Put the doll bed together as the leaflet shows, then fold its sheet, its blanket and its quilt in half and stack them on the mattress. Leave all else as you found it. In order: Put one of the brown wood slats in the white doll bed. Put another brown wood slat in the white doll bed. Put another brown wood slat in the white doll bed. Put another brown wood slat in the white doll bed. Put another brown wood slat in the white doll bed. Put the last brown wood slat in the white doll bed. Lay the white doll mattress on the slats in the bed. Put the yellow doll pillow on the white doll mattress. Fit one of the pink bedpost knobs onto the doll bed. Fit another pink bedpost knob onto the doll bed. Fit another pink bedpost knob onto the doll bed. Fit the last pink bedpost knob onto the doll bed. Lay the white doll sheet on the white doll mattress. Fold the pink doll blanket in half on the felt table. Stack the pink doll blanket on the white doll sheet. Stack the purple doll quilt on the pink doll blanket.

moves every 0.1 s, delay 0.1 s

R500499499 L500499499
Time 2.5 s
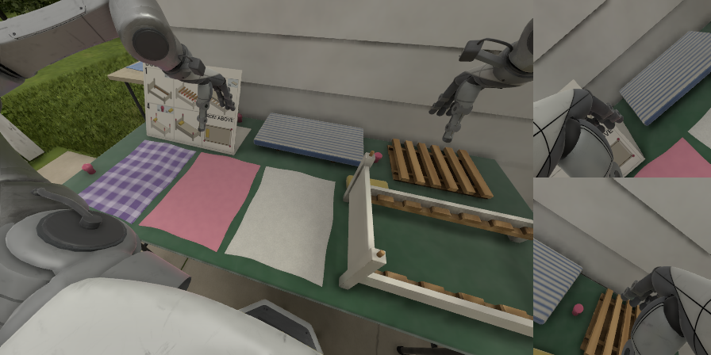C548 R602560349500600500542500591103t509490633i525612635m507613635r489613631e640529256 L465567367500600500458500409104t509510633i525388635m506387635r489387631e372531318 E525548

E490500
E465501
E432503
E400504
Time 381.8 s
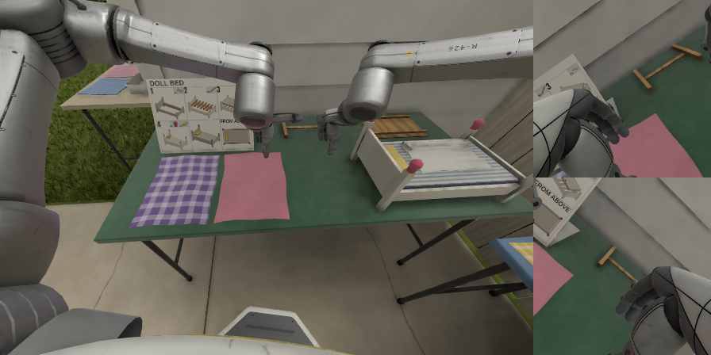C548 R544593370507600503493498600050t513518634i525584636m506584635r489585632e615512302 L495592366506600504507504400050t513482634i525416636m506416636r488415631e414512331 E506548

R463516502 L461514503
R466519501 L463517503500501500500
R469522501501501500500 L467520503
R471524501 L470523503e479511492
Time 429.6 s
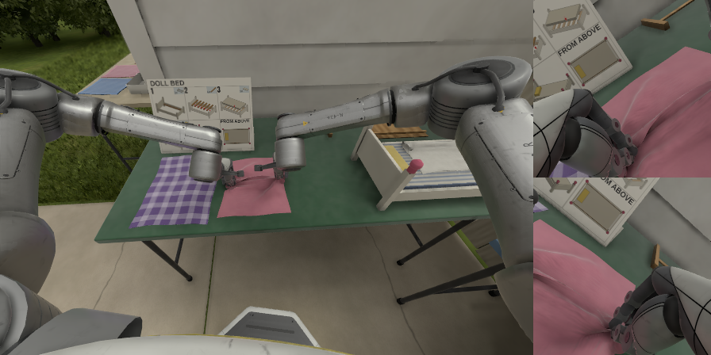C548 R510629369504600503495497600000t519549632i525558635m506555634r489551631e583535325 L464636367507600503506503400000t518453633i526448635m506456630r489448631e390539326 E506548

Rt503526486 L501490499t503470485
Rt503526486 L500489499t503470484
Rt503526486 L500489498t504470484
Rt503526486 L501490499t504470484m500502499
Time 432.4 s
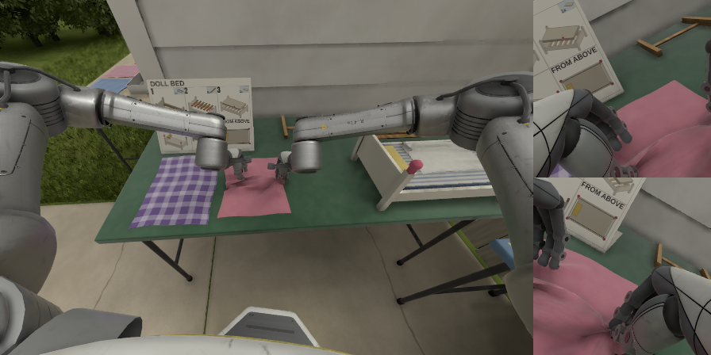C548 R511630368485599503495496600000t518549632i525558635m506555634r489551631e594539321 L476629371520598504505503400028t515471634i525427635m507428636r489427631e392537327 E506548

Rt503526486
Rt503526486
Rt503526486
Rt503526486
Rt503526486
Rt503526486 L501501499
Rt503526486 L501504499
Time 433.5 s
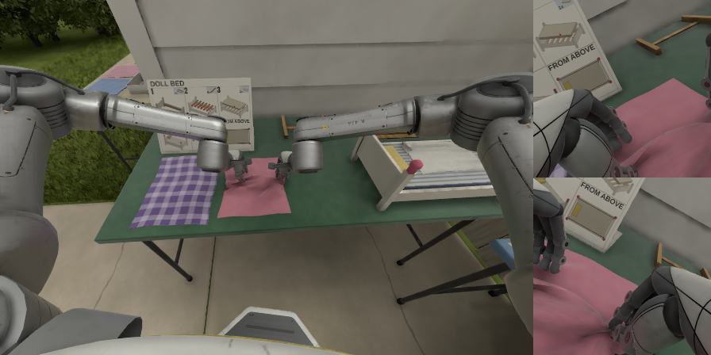C548 R511630368484599503495497600000t518549632i525558635m506555634r489551631e595539321 L476631371521598504505503400028t515471634i525427635m507428636r489427631e393539327 E506548

Rt503526486 L501507499
Rt503526486 L501507499
Rt503526486 L500506499
Rt503526486 L500505499
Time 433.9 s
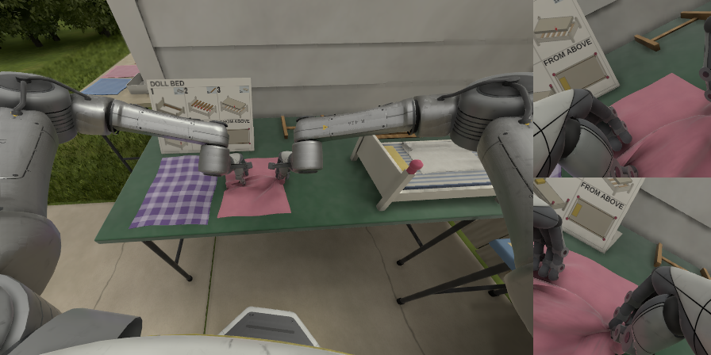C548 R511630368484599503495497600000t518549632i525558635m506555634r489551631e595539321 L476635371521598504505503400028t515471634i525427635m507428636r489427631e393542328 E506548

Rt503526486 L500503499
Rt503526486 L500501499
Rt503526486
Rt503526486
Rt503526486
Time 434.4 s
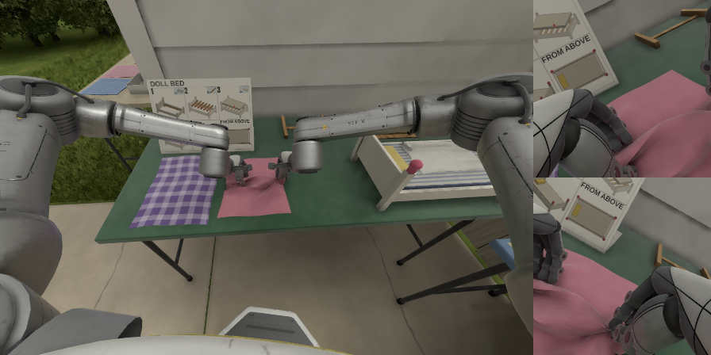C548 R511630368484599503495497600000t518549632i525558635m506555634r489551631e595539321 L476636371521598504505503400028t515471634i525427635m507428636r489427631e393543328 E506548

Rt503526486
Rt503526486 L501500499t500498501i499504500m500504500r500504500
Rt503526486 L501501499t501496501i499505500m500506500r500505500
Rt503526486 Lt501495500i500505500r500505500
Rt503526486 Lt501494500i500505500m500506500r500505500
Rt503526486 Lt501494500i500505500m499506500r500505500
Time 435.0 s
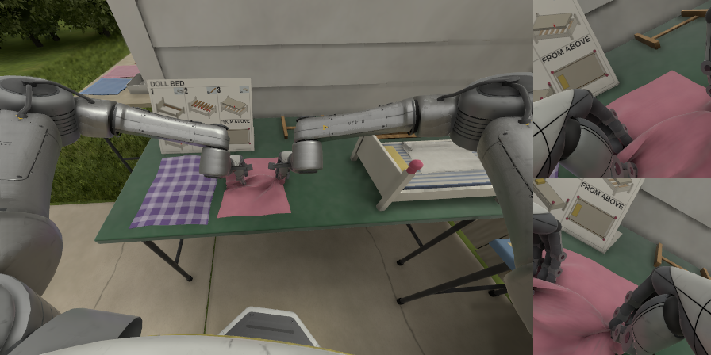C548 R511630368484599503495497600000t518549632i525558635m506555634r489551631e595539321 L476636372521598504505503400019t516467634i525433636m507431636r489432631e394543328 E506548

Rt503526486 Li500506500m499507499r500505500
Rt503526486 Lt501495500i500506500m500507499r500505500
Rt503526486 Lt501495500i500506500m500507499r500505500
Rt503526486 Lt501495500i500506500r500505500
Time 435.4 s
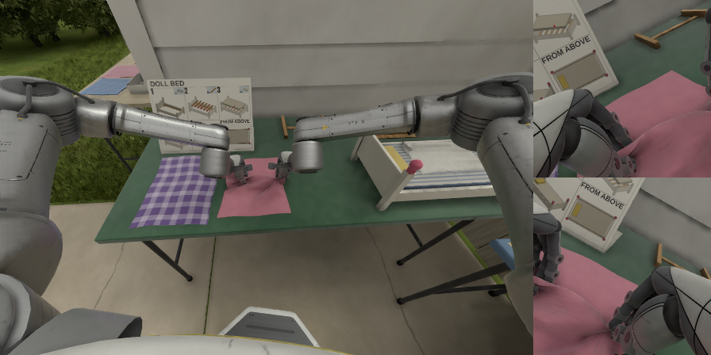C548 R511630368484599503495497600000t518549632i525558635m506555634r489551631e595539321 L476636372520598504505503400006t517461635i525440636m507438635r489439632e394543328 E506548

Rt503526486 Lt501494500i500507500m500505500r500506500
Rt503526486 Lt501493500i500508499m500506500r500506500
Rt503526486 Lt501492499m500506500r500507499
Rt503526486 Lt501495498i499503499m500507499
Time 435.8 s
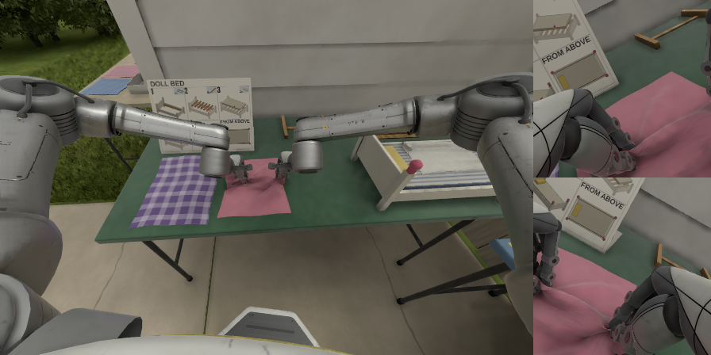C548 R511630368484599503495497600000t518549632i525558635m506555634r489551631e595539321 L476636372520598504505503400001t517459636i526444636m507441636r489444632e394543328 E506548

Rt503526486 Li498502499m499508498
Rt503526486 Lt502481494i497509497m499506497
Rt503526486 Lt504467487i496515493m499508495
Rt503526486 Lt506458480i495521490m499511494
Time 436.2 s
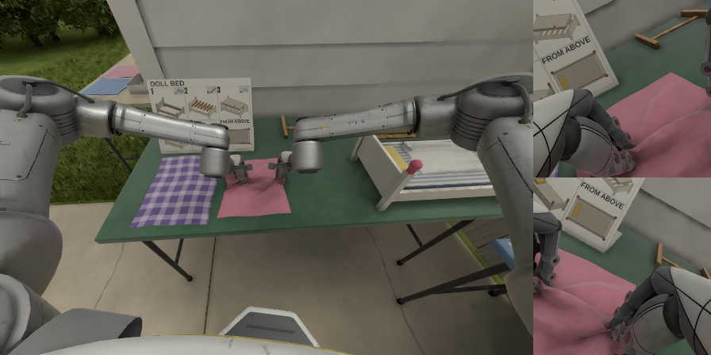C548 R511630368484599503495497600000t518549632i525558635m506555634r489551631e595539321 L476636372520598504505503400000t517459636i525444636m507444636r489449631e394543328 E506548

Rt503526486 Lt505459480m499511494
Rt503526486 L500502498t505460480
Rt503526486 Lt505461480
Rt503526486 L500500498t505461480
Rt503526486 L500498498t505461480
Rt503526486 L500497498t505461480
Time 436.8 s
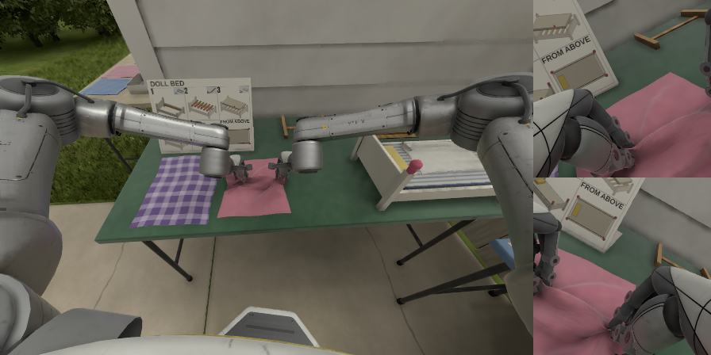C548 R511630368484599503495497600000t518549632i525558635m506555634r489551631e594539321 L476636372521598504505503400000t517456635i525443636m507443636r489449631e393543328 E506548

Rt503526486 L500495498t505461480
Rt503526486 L500493498t504467485i496519491m499509495
Rt503526486 L500491497t503475490i497515494m499507496
Rt503526486 L500490497t502479492i498513495m500506497
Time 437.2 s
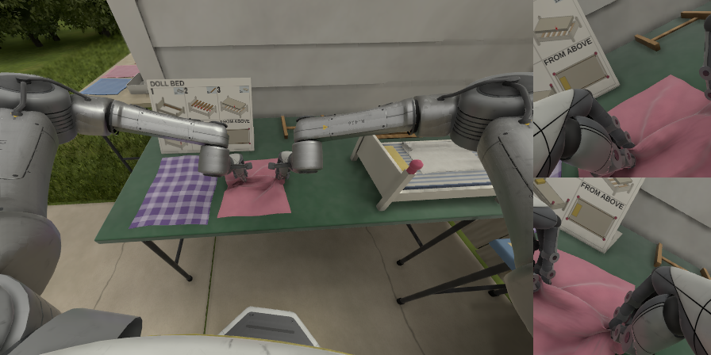C548 R511630368484599503495497600000t518549632i525558635m506555634r489551631e595539321 L476634371521598504505503400000t517456635i525443636m506443636r489449631e393542328 E506548

Rt503526486 L501490497t502479492
Rt503526486 L501490496t502479492i497512495
Rt503526486 L500490496t502479492
Rt503526486 Lt502479492
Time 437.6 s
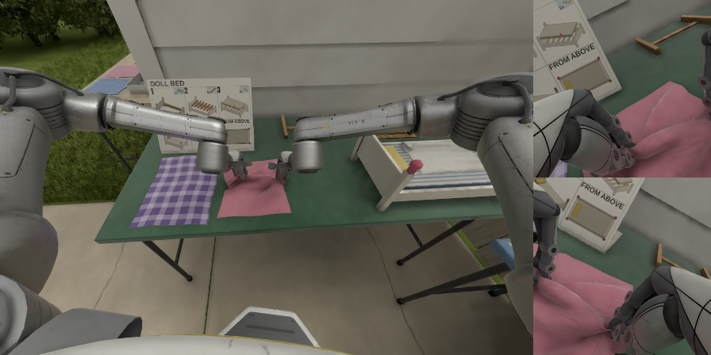C548 R511630368484599503495497600000t518549632i525558635m506555634r489551631e595539321 L476630370521598504505503400000t517456635i526443636m507443636r489449631e392539327 E506548

Rt503526486 Lt502480492
Rt503526486 L501499499t502480492
Rt503526486 Lt502480492
Rt503526486 Lt502479492
Rt503526486 Lt502479492
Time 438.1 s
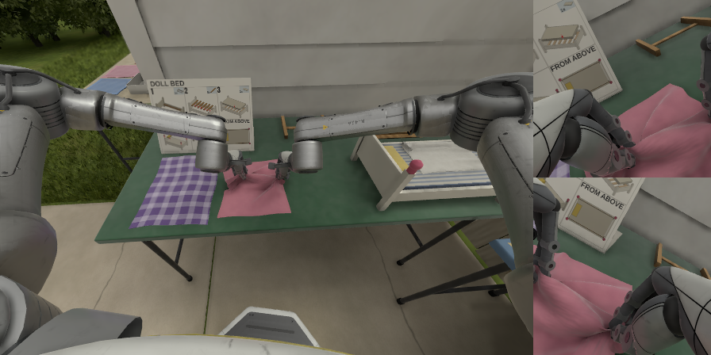C548 R511630368484599503495497600000t518549632i525558635m506555634r489551631e595539321 L476629370521598504505503400000t517456635i526443636m507443636r489449631e392538327 E506548

Rt503526486 Lt502479492
Rt503526486 Lt502479492
Rt503526486 Lt502479492
Rt503526486 L500499500t502479492
Rt503526486 L500498501t502479492
Rt503526486 L500498503t502479492
Rt503526486 L500497504t502479492
Rt503526486 L500497504t502479492
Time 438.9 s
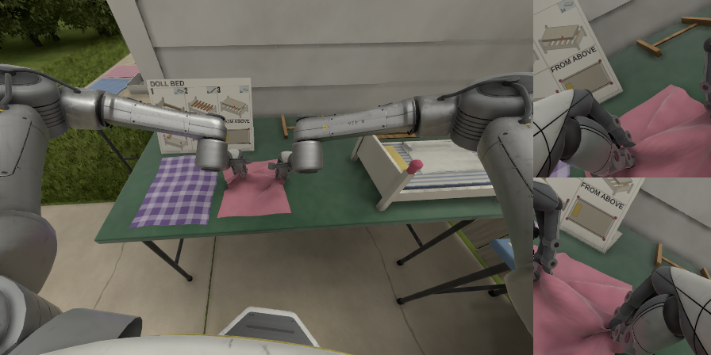C548 R511630368484599503495497600000t518549632i525558635m506555634r489551631e595539321 L476629371521598504505503400000t517456635i526443636m507443636r489449631e392538327 E506548

Rt503526486 L500497504t502479492
Rt503526486 L500497504t502479492
Rt503526486 L500497505t502479492
Rt503526486 L500497505t502479492
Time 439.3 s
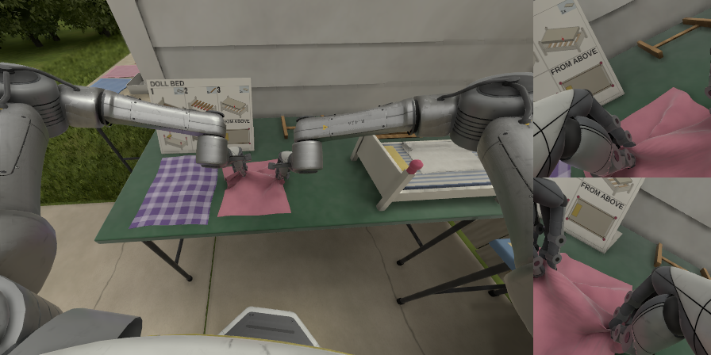C548 R511630368484599503495497600000t518549632i525558635m506555634r489551631e595539321 L476628373521598504505503400000t517456635i526443636m507443636r489449631e392537327 E506548

Rt503526486 L501497504t502479492
Rt503526486 L501497504t502479492
Rt503526486 L500497504t502479492
Rt503526486 L500498502t502479492
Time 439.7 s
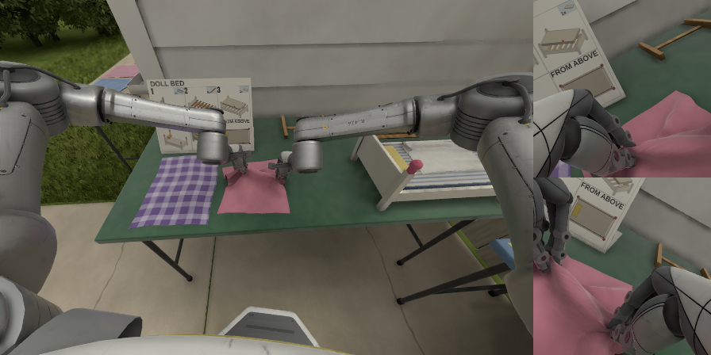C548 R511630368484599503495497600000t518549632i525558635m506555634r489551631e595539321 L476627375521598504505503400000t517456635i526443636m507443636r489449631e392537327 E506548

Rt503526486 L500498501t502479492
Rt503526486 Lt502479492
Rt503526486 Lt502479492
Rt503526486 Lt502479492
Rt503526486 Lt502479492
Rt503526486 Lt502479492
Rt503526486 L500501499t502479492
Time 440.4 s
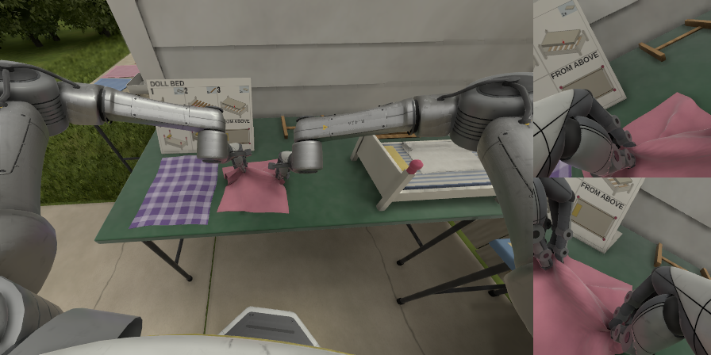C548 R511630368484599503495497600000t518549632i525558635m506555634r489551631e595539321 L476627376521598504505503400000t517456635i526443636m507443636r489449631e393537327 E506548

Rt503526486 L501502500t502479492
Rt503526486 L501503500t502479492
Rt503526486 L501504500t502479492e505502503
Rt503526486 L501505501t502479492
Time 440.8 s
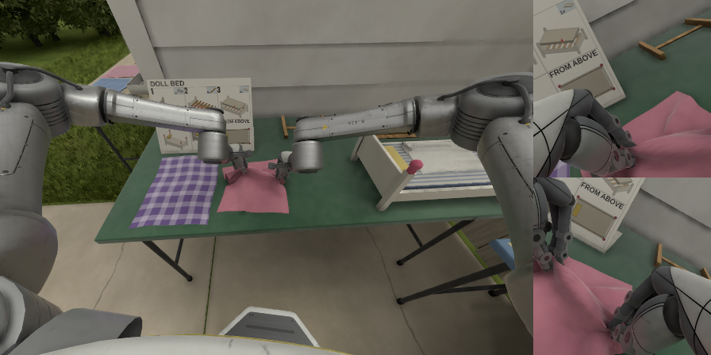C548 R511630368484599503495497600000t518549632i525558635m506555634r489551631e595539321 L476628376521598504505503400000t517456635i526443636m507443636r489449631e393537327 E506548

Rt503526486 L501505501t502479492
Rt503526486 L501505500t502479492
Rt503526486 L501505500t502479492
Rt503526486 L501505500t502479492
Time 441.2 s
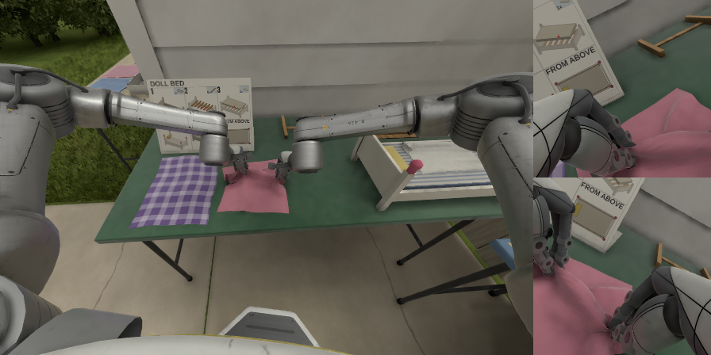C548 R511630368484599503495497600000t518549632i525558635m506555634r489551631e595539321 L476631377521598504505503400000t517456635i526443636m507443636r489449631e394538328 E506548

Rt503526486 L501504500t502479492
Rt503526486 L501503500t502479492
Rt503526486 Lt502479492
Rt503526486 L500500499t502479492
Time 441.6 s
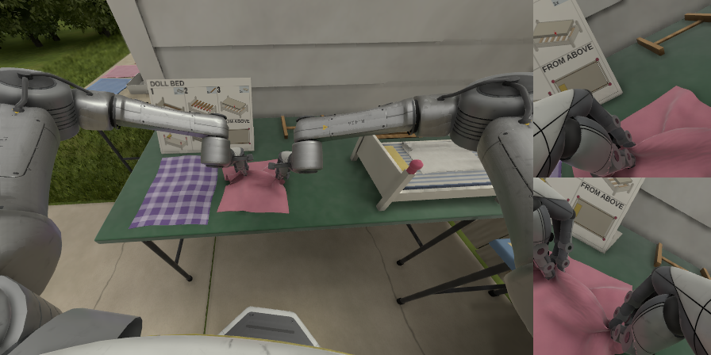C548 R511630368484599503495497600000t518549632i525558635m506555634r489551631e595539321 L476633378521598504505503400000t517456635i526443636m507443636r489449631e395540329 E506548

Rt503526486 Lt502479492
Rt503526486 Lt502479492
Rt503526486 Lt502479492
Rt503526486 Lt502480493m499506497r500499500
Rt503526486 Lt501488495i498506497m499501498r500495501
Rt503526486 Lt499502498i499496499m500494499r500492500
Rt503526486 Lt498510499i499490499m500490499r500488500
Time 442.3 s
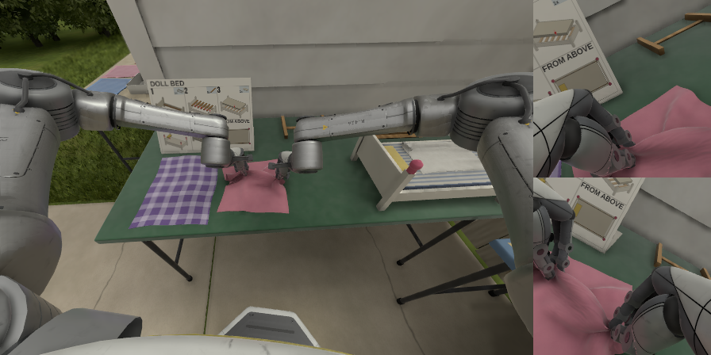C548 R511630368484599503495497600000t518549632i525558635m506555634r489551631e595539321 L476633378521598504505503400000t517456635i526442636m506441635r489446632e395540329 E506548

Rt503526486 Lt498512500i499489500m500491501r500492499
Rt503526486 Li499492500m500495501r500491500
Rt503526486 Lt500503500i500498500
Rt503526486
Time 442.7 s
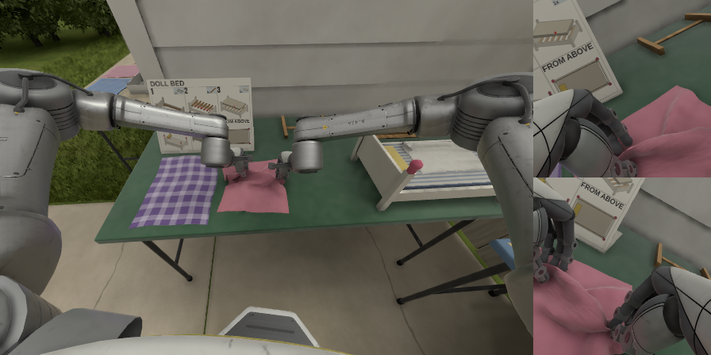C548 R511630368484599503495497600000t518549632i525558635m506555634r489551631e595539321 L476633378521598504505503400019t516467634i525432635m506432635r489435631e395540329 E506548

Rt503526486
Rt503526486
Rt503526486
Rt503526486
Rt503526486
Rt503526486 L501496499
Rt503526486 L501492499
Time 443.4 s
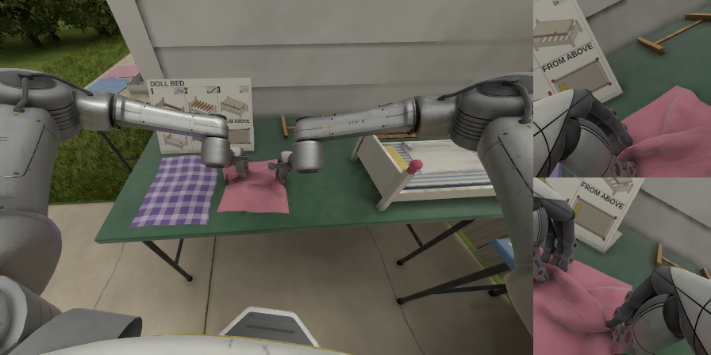C548 R511630368484599503495497600000t518549632i525558635m506555634r489551631e595539321 L476633378521598504505503400019t516467634i525432635m506432635r489432631e395540329 E506548

Rt503526486 L500489499
Rt503526486 L500487499
Rt503526486 L498484499
Rt503526486 L495483500
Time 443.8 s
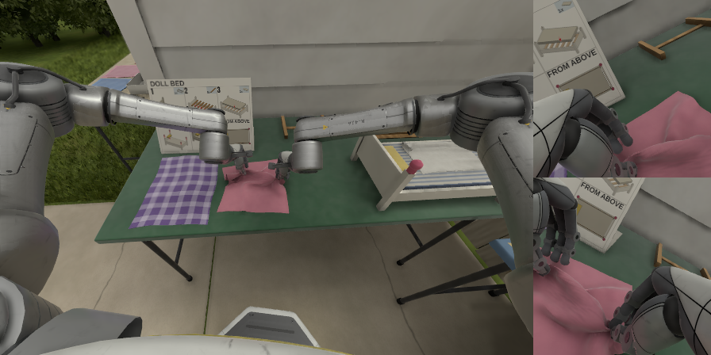C548 R511630368484599503495497600000t518549632i525558635m506555634r489551631e595539321 L476628378521598504505503400019t516467634i525432635m506432635r489432631e394538328 E506548

Rt503526486 L489485503
Rt503526486 L484488508
Rt503526486 L482492512
Rt503526486 L483495513
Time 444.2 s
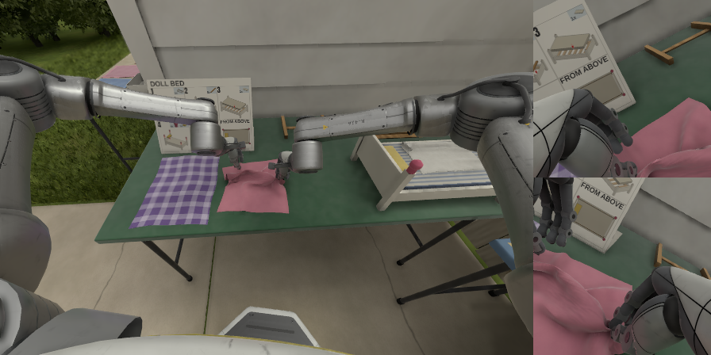C548 R511630368484599503495497600000t518549632i525558635m506555634r489551631e595539321 L471623380521598504505503400019t516467634i525432635m506432635r489432631e390533325 E506548

Rt503526486 L486497511
Rt503526486 L490498508
Rt503526486
Rt503526486 L499499500
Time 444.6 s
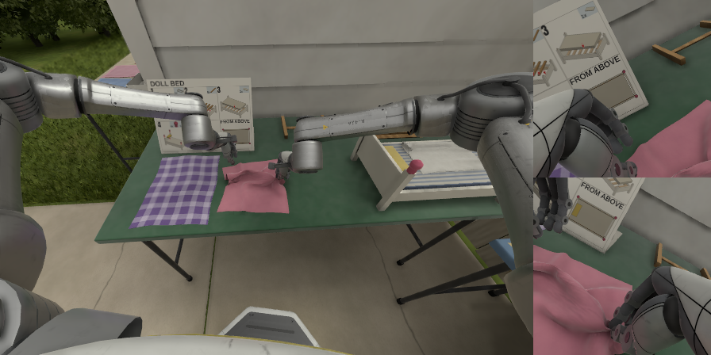C548 R511630368484599503495497600000t518549632i525558635m506555634r489551631e595539321 L465622385521598504505503400019t516467634i525432635m506432635r489432631e387532323 E506548

Rt503526486
Rt503526486
Rt503526486 L501500499t500498500i500502500m500502500r500502500
Rt503526486 L499504500501499502500t501496500i500504500m500505500r500505500
Rt503526486 L497508501501499504500t501496500i500505500
Rt503526486 L496513501501500506500t500496499i499502499m500501499
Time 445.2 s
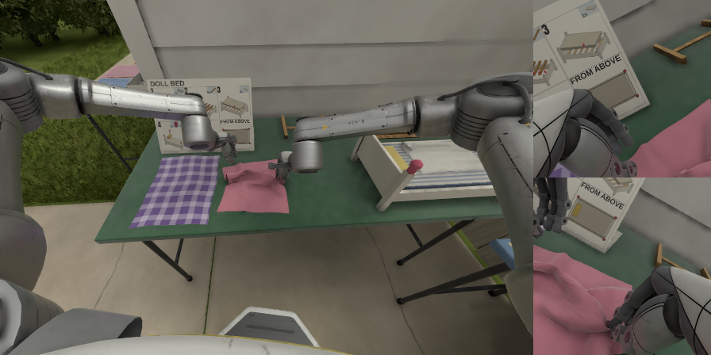C548 R511630368484599503495497600000t518549632i525558635m506555634r489551631e595539321 L464623386520598504506503400015t516465634i525434635m506434636r489434631e387533323 E506548

Rt503526486 L495516502501500507500t501487496i499506498m500503498e513505509
Rt503526486 L495517502501500507500t500499500i500500501m500501500
Rt503526486 L497515501501500505500t500498499i500502500m500502500
Rt503526486 L498512500501500503500t500492497i499506498m500503499
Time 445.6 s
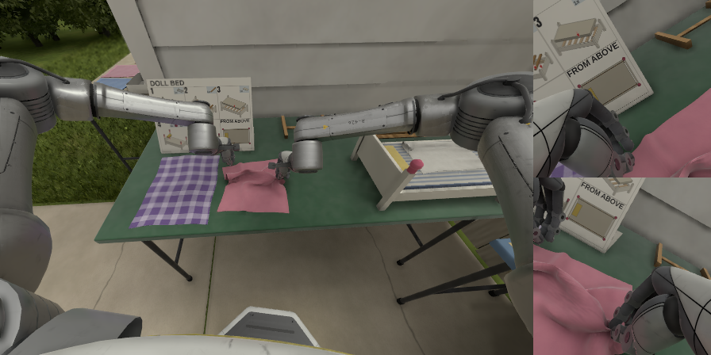C548 R511629368484599503495497600000t518549632i525558635m506555634r489551631e595539321 L462629387510599505505505400002t518456632i524439635m506438634r489436631e391534326 E506548

Rt503526486 L500511499t499502501i500501500m500499500
Rt503526486 L500509498t499506503i501496501m500498501
Rt503526486 L500507499
Rt503526486 L501504499
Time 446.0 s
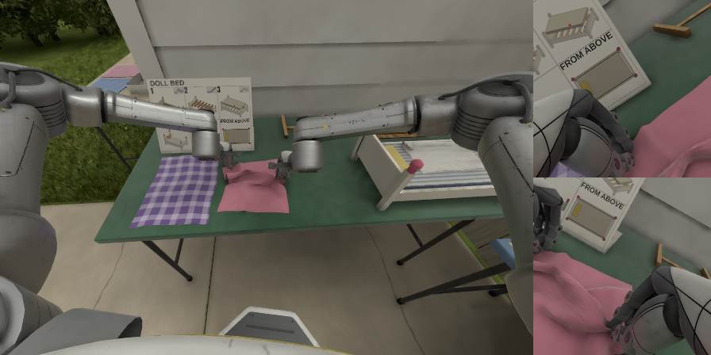C548 R511629368484599503495497600000t518549632i525558635m506555634r489551631e595539321 L461635387508600506505505400004t517459633i525439635m506438635r489436631e392538327 E506548

Rt503526486 L501503499
Rt503526486
Rt503526486 L500502499
Rt503526486
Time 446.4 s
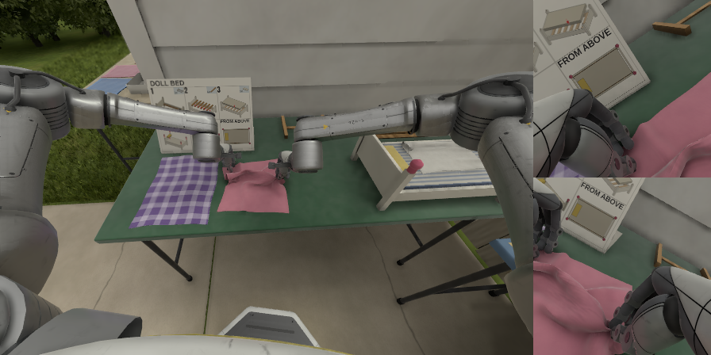C548 R511629368484599503495497600000t518549632i525558635m506555634r489551631e595539321 L461636387508600506505506400009t517462635i525437635m506437635r489436631e392539327 E506548

Rt503526486 L500502501
Rt503526486 L500502503
Rt503526486 L500502505
Rt503526486 L500502508t500498499
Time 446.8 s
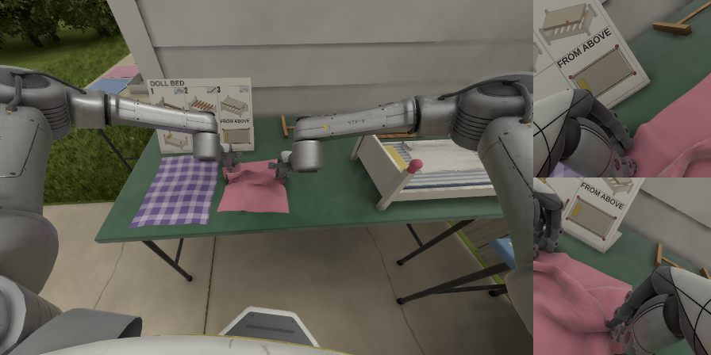C548 R511629369484599503495496600000t518549632i525558635m506555634r489551631e595539322 L461636388508600506505505400010t516463635i525437635m506437635r489436631e393539328 E506548

Rt503526486 L500502510
Rt503526486 L500503511t501492498
Rt503526486 L499503512t502489497
Rt503526486 L499502512t502489497
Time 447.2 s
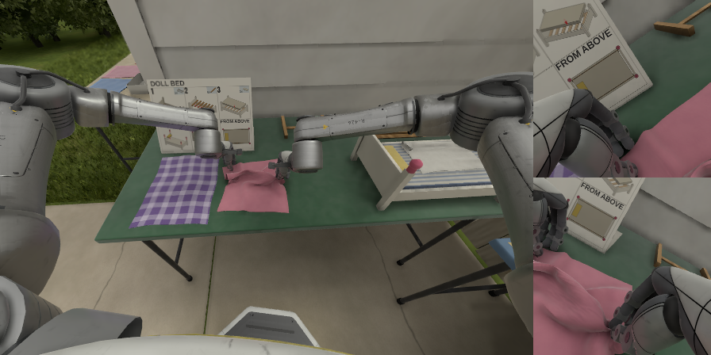C548 R511629369484599503495497600000t518549632i525558635m506555634r489551631e595539322 L461636392508600505505505400016t515469635i525437635m506437635r489436631e394539329 E506548

Rt503526486 L500502513t502491498
Rt503526486 L501501512t500497499r500501500
Rt503526486 L501500510t500495498i499503499m500501499r500505500
Rt503526486 L501501510t501490497i499506498m500503499r500505500
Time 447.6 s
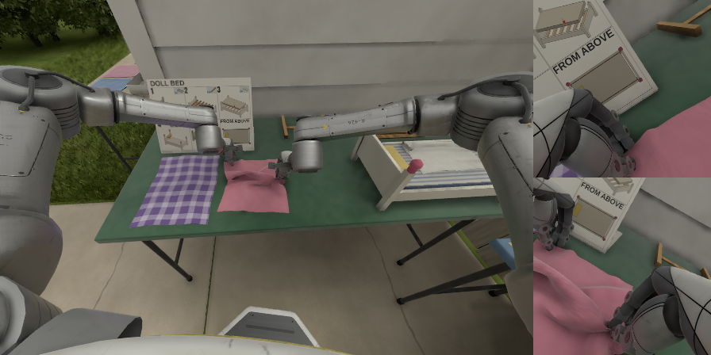C548 R511629369484599503495497600000t518549632i525558635m506555634r489551631e595539321 L461637396508600505505505400008t517461633i525437635m506437635r489437631e396540330 E506548

Rt503526486 L500500510t501490497i499506498m500504499r500504500
Rt503526486 L500500507t501489496i499505498m500503499
Rt503526486 L500500505t500494498i499503499
Rt503526486 L500499503t499498500i500502500
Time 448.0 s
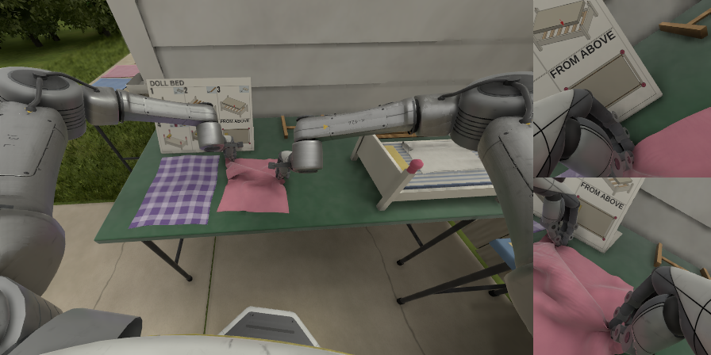C548 R511629368484599503495497600000t518549632i525558635m506555634r489551631e595539321 L461637401508600506505505400000t518454631i524441634m506441634r489442631e398541330 E506548

Rt503526486 Lt499500500i500500501
Rt503526486 L501496500t499500500m500500501r500501500
Rt503526486 L501494500t499501501
Rt503526486 L500491499t499503502i500499500m500499501r500501500
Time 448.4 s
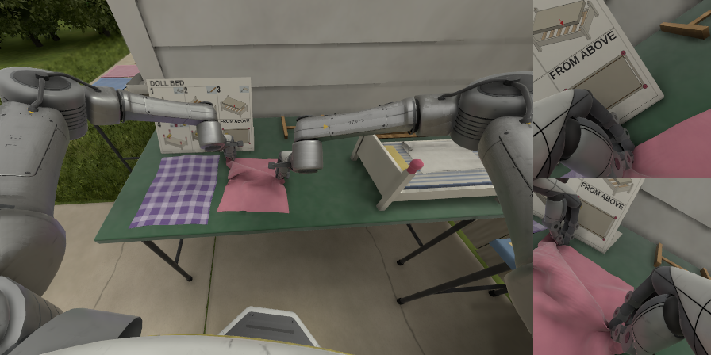C548 R511629368484599503495497600000t518549632i525558635m506555634r489551631e595539321 L461636402508600506505505400000t518454631i524441634m506441634r489442631e398541330 E506548

Rt503526486 L500488498r500501500
Rt503526486 L501485495t499503501r500502500
Rt503526486 L502484490t499505501i501496501m500497500r500493500
Rt503526486 L502484484
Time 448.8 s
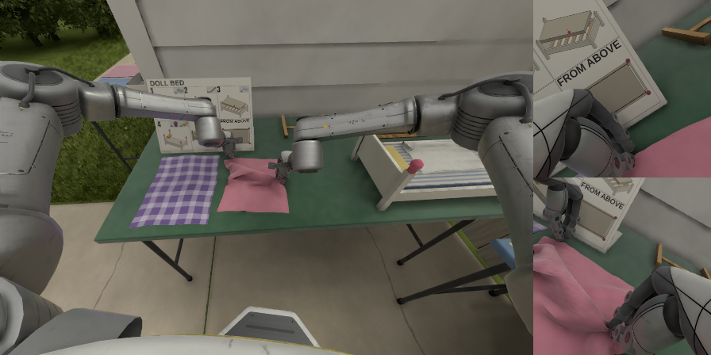C548 R511629368484599503495497600000t518549632i525558635m506555634r489551631e595539321 L461632402508599506505506400001t517457633i524441634m506440635r489444631e397538329 E506548

Rt503526486 L502484479
Rt503526486 L502485473
Rt503526486 L503488469
Rt503526486 L503491466e495489495
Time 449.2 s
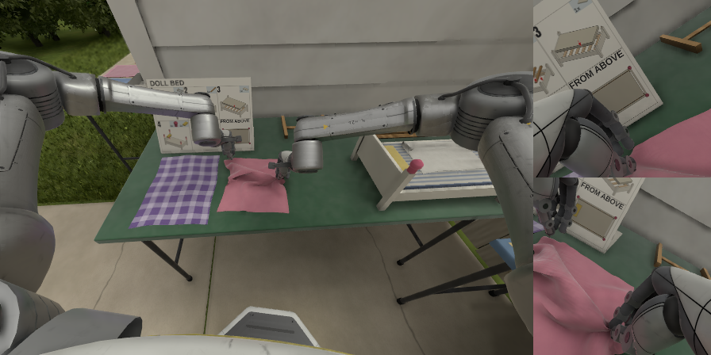C548 R511629368484599503495497600000t518549632i525558635m506555634r489551631e595539321 L462626395508599507505506400008t517461634i525437635m506437635r489437631e393533327 E506548

Rt503526486 L503493466e496492496
Rt503526486 L503496467
Rt503526486 L502499470
Rt503526486 L502500475
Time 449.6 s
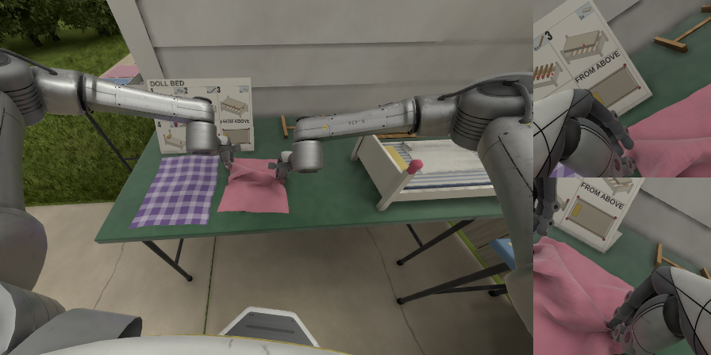C548 R511630368484599503495497600000t518549632i525558635m506555634r489551631e595539321 L463623381508599507505506400008t517462634i525437635m506437635r489436631e389529324 E506548

Rt503526486 L502500481
Rt503526486 L502500490
Rt503526486
Rt503526486
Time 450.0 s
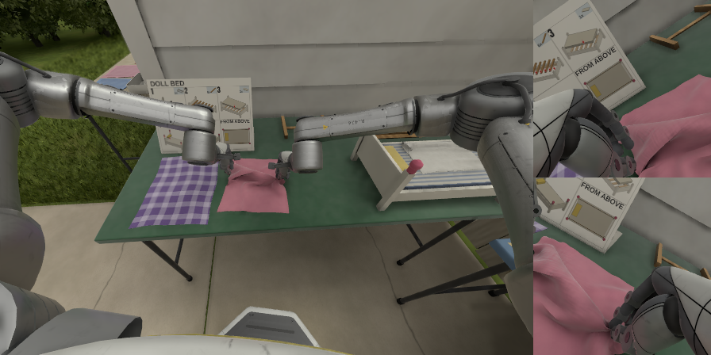C548 R511630368484599503495497600000t518549632i525558635m506555634r489551631e595539321 L463623371508599506505506400008t517462634i525437635m506437635r489436631e388530323 E506548

Rt503526486
Rt503526486 L500499497
Rt503526486 L500501492
Rt503526486 L501503486
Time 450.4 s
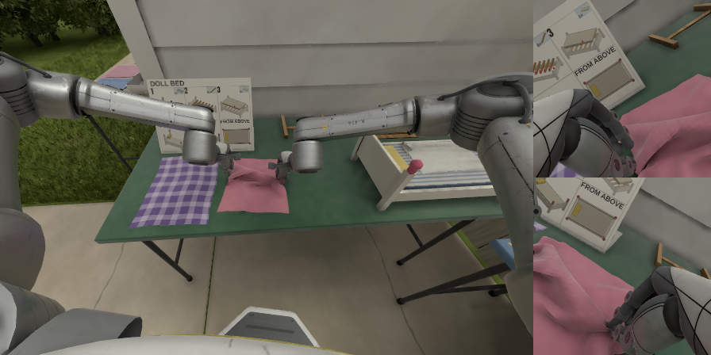C548 R511630368484599503495497600000t518549632i525558635m506555634r489551631e595539321 L463623371508600506505506400008t517462634i525437635m506437635r489436631e388530323 E506548

Rt503526486 L501505479499500500500
Rt503526486 L501506474
Rt503526486 L501506473
Rt503526486 L501507472
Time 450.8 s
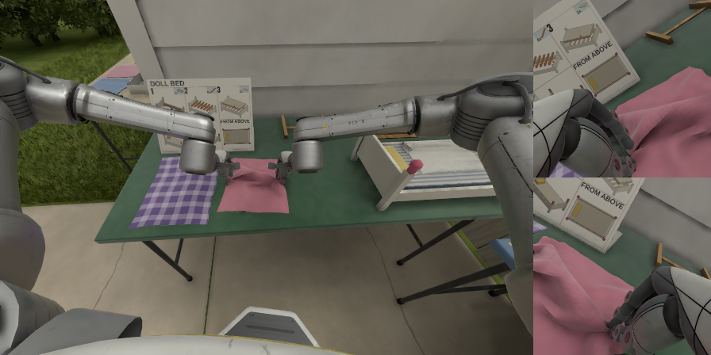C548 R511630368484599503495497600000t518549632i525558635m506555634r489551631e595539321 L463625364508600505505505400008t517462634i525437635m506437635r489436631e387531322 E506548

Rt503526486 L501507471499500501500e503504503
Rt503526486 L501507472
Rt503526486 L502507473499500500500
Rt503526486 L501508476
